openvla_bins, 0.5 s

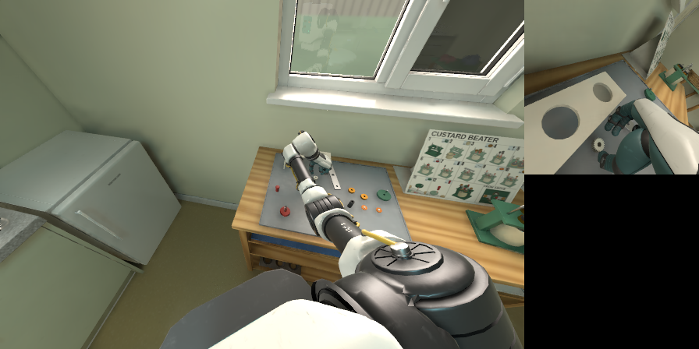R 271 -14 854, 0 66 75, 100 -7 6, 31, tips 15 22 124, 24 68 125, 6 68 125, -10 40 66, -21 39 59. Base. Head -25 48. Camera 1542, 0 -67 -75

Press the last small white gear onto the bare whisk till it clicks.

128 129 129 127 129 131 80 128 128 129 128 130 129 128 130 129 128 128 129 128 129 128 128 128 128 128 128
